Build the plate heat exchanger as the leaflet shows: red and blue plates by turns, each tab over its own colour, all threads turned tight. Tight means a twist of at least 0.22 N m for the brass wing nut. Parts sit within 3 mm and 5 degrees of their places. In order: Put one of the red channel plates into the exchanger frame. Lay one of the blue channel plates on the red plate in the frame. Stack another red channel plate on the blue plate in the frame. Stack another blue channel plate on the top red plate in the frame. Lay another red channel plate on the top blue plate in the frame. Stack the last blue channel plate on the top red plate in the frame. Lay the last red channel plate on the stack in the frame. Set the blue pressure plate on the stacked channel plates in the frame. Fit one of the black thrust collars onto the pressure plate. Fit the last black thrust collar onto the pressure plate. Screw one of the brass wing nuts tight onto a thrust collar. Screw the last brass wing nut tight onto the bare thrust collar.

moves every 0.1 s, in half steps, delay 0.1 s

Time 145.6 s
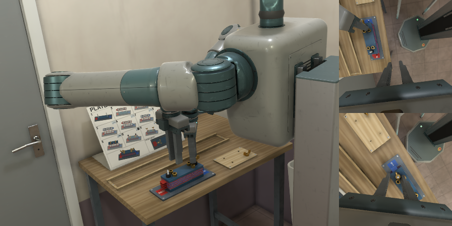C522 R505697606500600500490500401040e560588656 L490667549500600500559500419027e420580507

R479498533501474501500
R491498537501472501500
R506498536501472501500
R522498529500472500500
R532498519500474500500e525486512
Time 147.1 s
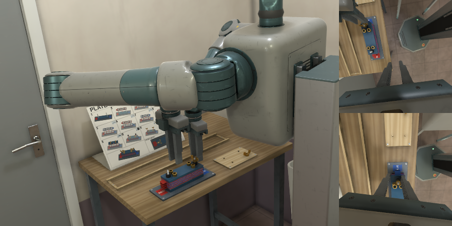C522 R509697607500600501547501412039e561583656 L490667549500600500559500419027e420580507

R489500474500490500500
R499500482
hold
hold
hold
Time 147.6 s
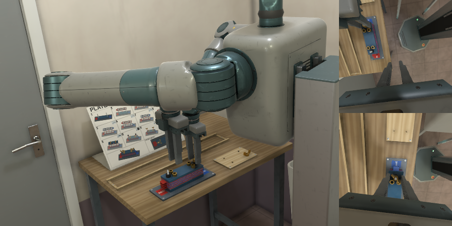C522 R507698603500600501552501415040e556584654 L490667549500600500559500419027e420580507

hold
R501498499500500500468
hold
R500498497
hold
R500498497500524500500
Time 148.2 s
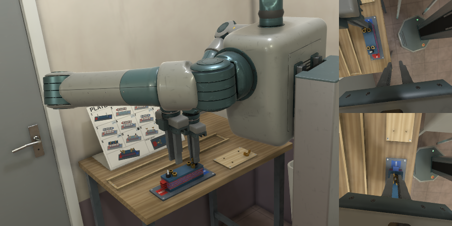C522 R508698603500600501552500415015e556584654 L490667549500600500559500419027e419580507

R500498497500568500500
R500498497501608501500e520530506
R500498497501632501500
R500498497501640501500
R500498497501644501500
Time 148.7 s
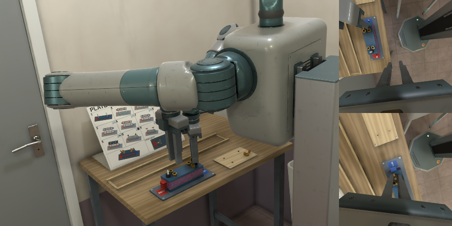C522 R508698603500600500516500401015e559588655 L490667549500600500559500419027e419580507

R500498497500644503500
R500498497500644503500e528546501
R500498497501644501500
R501498499501646501500
R501498499501646501500e523540498
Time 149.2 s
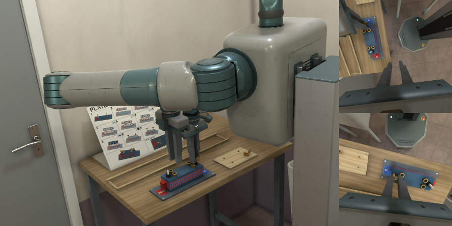C522 R508698603500600500418501442015e565597656 L490667549500600500559500419027e419580507

R501498499501646501500
R501498499501622501500
R501498499501578501500
hold
hold
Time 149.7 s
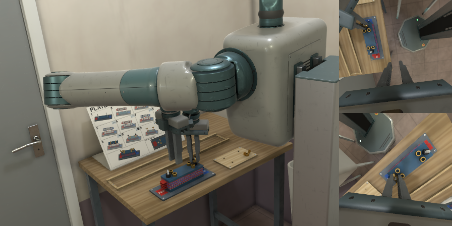C522 R508698603500600500404500528015e569605655 L490667549500600500559500419027e419580507

hold
hold
R501498499501544501507
R501498499501584501500
R500498497501614501500
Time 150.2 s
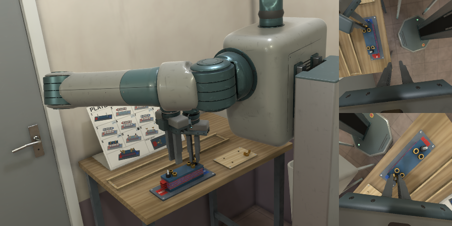C522 R508698603500600501407500537015e570606655 L490667549500600500559500419027e419580507

R500498497501626501500e516538490
R500498497501630501500
R500498497500632503500
R500498497500632503500
R500498497500632503500e519540488
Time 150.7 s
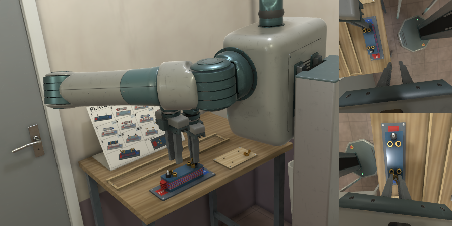C522 R508698603501600501466499594016e573614653 L490667549500600500559500419027e420580507

R500498497500632503500
R500498497500626503507
R501498499501592501507
R504500499500560500507
R504500499500538500507
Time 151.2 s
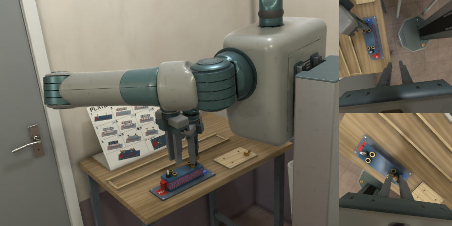C522 R507698603500600501539499592025e577621651 L490667549500600500559500419027e419580507

R510500499500522497507
hold
R511500497500504497507
hold
hold
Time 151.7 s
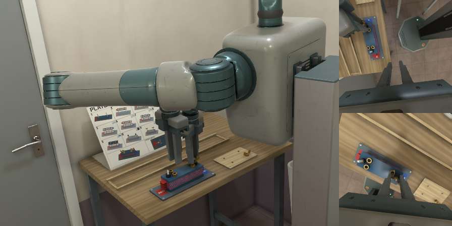C522 R506698603499600501556500583029e577623650 L490667549500600500559500419027e419580507

R511500497500502497517 L463490510508500503539
R513496496 L422484522517500506500
R510474502 L385476532524500508500
R513454505500496500500 L369474536528500509500e468474376
R529456516500484500500 L362474538529500511500e473474376
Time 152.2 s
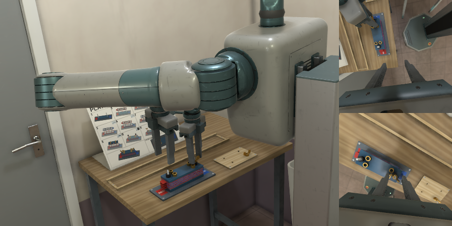C522 R509696603500600501557499582046e578622650 L478664553497600509559509420066e416578498

R550472527500468500500 L362472538529500511500e480478384
R573492536500456500500 L363472539529500511500e487486388
R582502543500450500500 L365470540529500511500e493494394
R587506545500450500500e589462523 L363474539532500511500e498502400
R588508546499450499500 L365480538534500512500
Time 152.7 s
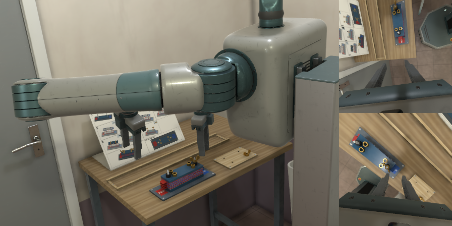C522 R520692610500600501534499594046e588616655 L449659561491595529558529424066e412574473

R588508546499450499500 L380502531529498511500
R588510546499450499500 L403524526522498509500
R588510546500450500500 L440528515
R589510548500450500500
R589510548500448500500
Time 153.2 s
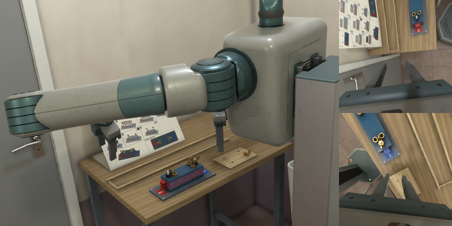C522 R537694620500600500499500600046e608609659 L428661567486589544556544430066e413578460

R588510546500448500500 L500500500
R585510543500448500500
R581510542500450500500
R575512539501452499500e568466490
R568518537501454499500e558468492
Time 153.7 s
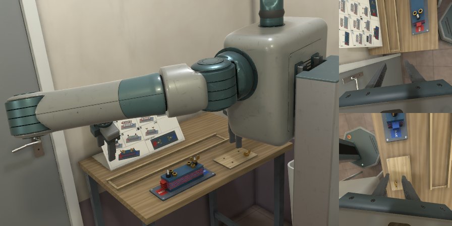C522 R553696628499600500466500594046e628601658 L428662567485588545556545430066e413579459

R563532534500460500500
R556544530500466500500
R541538519500478500500
R522522509
hold
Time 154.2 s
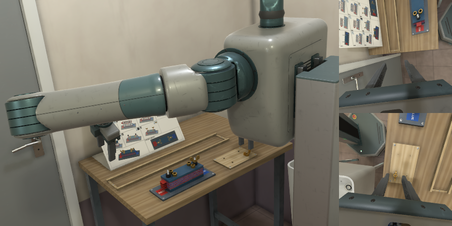C522 R566703635500600500442500581046e639597655 L428662567485588545556545430066e413579459

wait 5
R499498499
hold
hold
R500498497
hold
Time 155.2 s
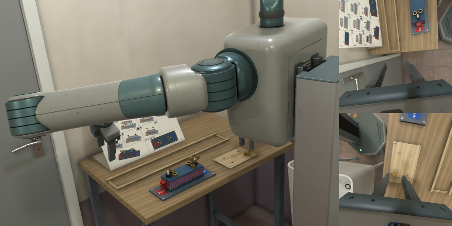C522 R566704636500600500441500581046e639597655 L428662567485588545556545430066e413579459

hold
R501506499500500500483
R503514500
R503524500
R501530499
R501534499
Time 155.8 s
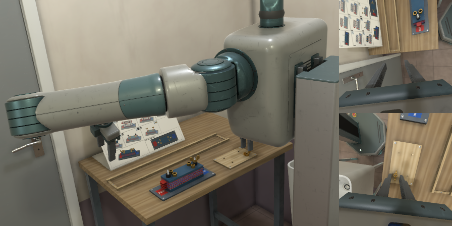C522 R566707636500600500441500581029e639598655 L428662567485588545556545430066e413579459

R501536499
R501530499
R501524499
hold
R502506496
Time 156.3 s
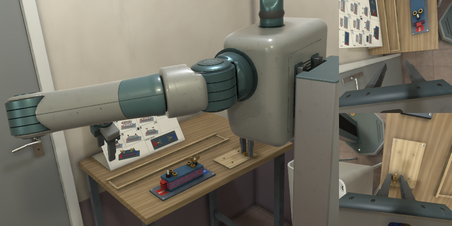C522 R567713636500600500441500581029e637602655 L428662567485588545556545430066e413579459

R500502497
hold
hold
hold
R501498499500500500479
hold
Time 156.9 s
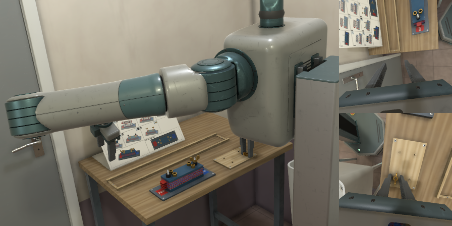C522 R566714636500600500441500581029e637602655 L428662567485588545556545430066e413579459

hold
hold
R501492499
R501482499
R494466494
R483450488
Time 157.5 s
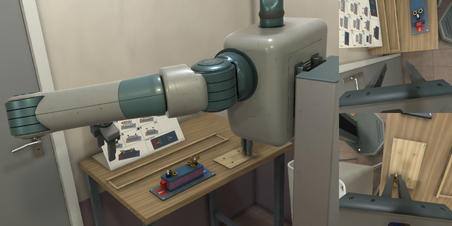C522 R567713636500600500441500581016e637602655 L428662567485588545556545430066e413579459

R462438475
R436430459e443496518
R414428444
R400426435
R394428432
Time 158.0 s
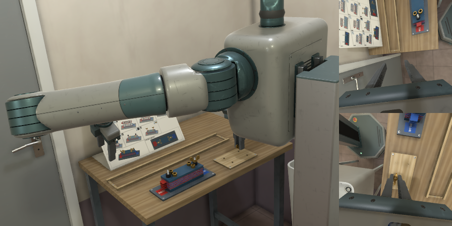C522 R556700629500600500441500581016e631600657 L428662567485588545556545430066e413579459

R390432431
R387442428e357514512
R383456426e347516505
R380472423e340520495
R378486421
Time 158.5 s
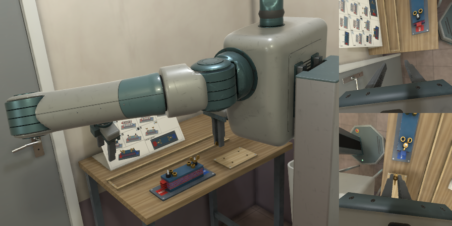C522 R532688615500600500441500581016e605603661 L428662567485588544556545430066e413579459

R376494419
R378498421
R378500421
R378502421
R379502422
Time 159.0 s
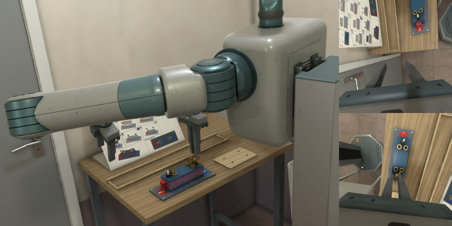C522 R506688599501600500441500581016e573609655 L428662567485588544556545430066e413579459

R380502423e370508436
R390506431e387508436
R407510440
R435516457
R464518476
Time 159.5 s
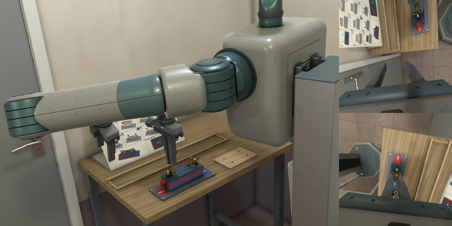C522 R483689585501600500441500581016e547612642 L427662567485588545556545430066e413579459

R486516491
hold
R503504500
hold
hold
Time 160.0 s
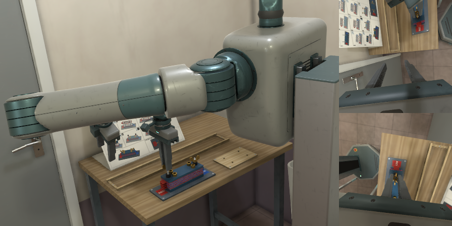C522 R480692583500600500441500581016e543614638 L428662567485588545556545430066e413579459

hold
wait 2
R504498502
R506498503
hold
hold
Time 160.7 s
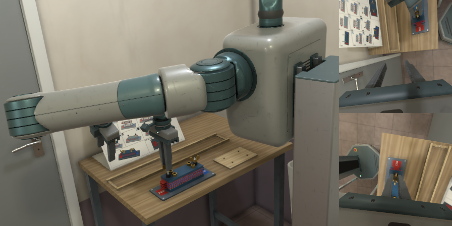C522 R480692583500600500441500581016e543614639 L428662567485588545556545430066e413579459

hold
R503500500
R503502500500498500500
R503506500
R503510500
R503512500
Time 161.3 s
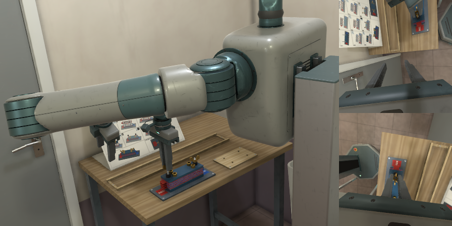C522 R480693583500600500440500580016e544614639 L428662567485588545556545430066e413579459

R503510500
R503506500
hold
hold
hold
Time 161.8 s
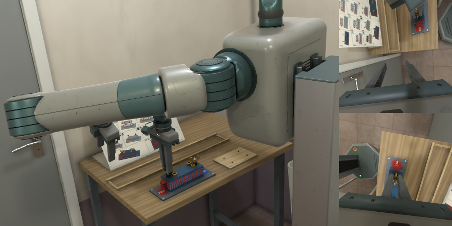C522 R480695583500600500440500580016e544616638 L428662567485588545556545430066e413579459

R504502499500500503500
R504504499
R504508499
R503508500500508500500
R503508500499546499500
R503504500499588499500
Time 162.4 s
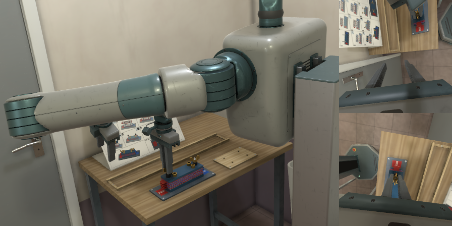C522 R480696583499600500441499581016e545616638 L428662567485588545556545430066e413579459

R503500500497622500500
R503500500499630501500
R503500500499598501500
hold
hold
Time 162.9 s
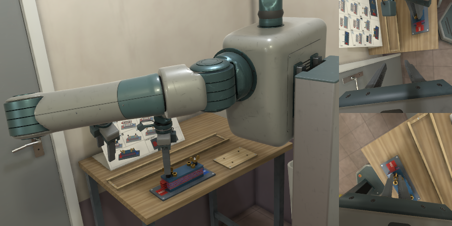C522 R480697583499600500508500600016e547624636 L428662567485588545556545430066e413579459

hold
hold
R503500500500502500500
hold
hold
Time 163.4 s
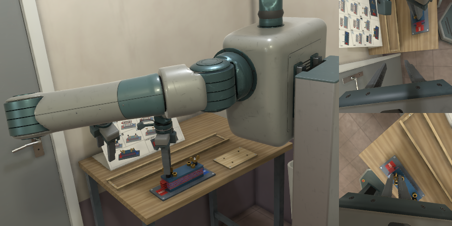C522 R480697583499600500517500598016e548625635 L428662567485588545556545430066e413579459

hold
R503500500500500500524
hold
hold
hold
